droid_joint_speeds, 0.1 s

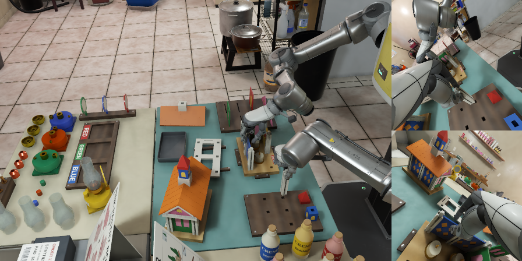R joints 56 23 -72 109 14 -95 88, 621 36 128, 15 0 -99, 99 -2 15, 8, tips 16 34 134, 17 68 135, 7 48 71, -11 44 65. L joints 42 66 -42 118 100 -66 -39, 535 232 146, -1 -1 -100, -1 100 -1, 4, tips 16 -36 134, 17 -65 136, 7 -49 68, -11 -47 60. Torso joints 710. Base. Camera 843 1014 1008, -2 -77 -64, -100 6 -5

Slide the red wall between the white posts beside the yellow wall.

[0.02, 0.28, 0.04, 0.36, 0.12, -0.09, 0.03, 0.92, 0.004, 0.006, 0.010, 0.000, 0.000, 0.000, 0.000, 0.016, 0.027, 0.000, -0.005, 0.023, 0.27, -0.45, -0.31, 0.10, -0.48, 0.07, 0.61, 1.00, 0.000, 0.000, 0.000, 0.000, 0.000, 0.000, 0.000, 0.000, 0.000, 0.000, 0.000, 0.000, 0.018, 0.000, 0.000, 0.00]
